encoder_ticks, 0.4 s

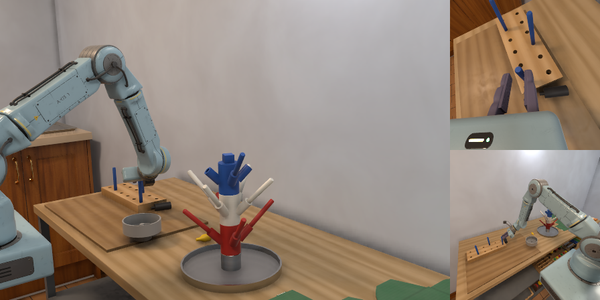R joints -11 54 0 104 85 62 8, 598 258 121, 21 84 -50, 97 -25 0, 23. Torso joints 582. Base. Camera -105 -1153 521, 58 79 -20, 80 -60 -3
1924,2658,2049,3237,3011,2753,2142,23,582,0,0,2048

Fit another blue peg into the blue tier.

1909,2675,2053,3221,3032,2742,2141,23,582,0,0,2048
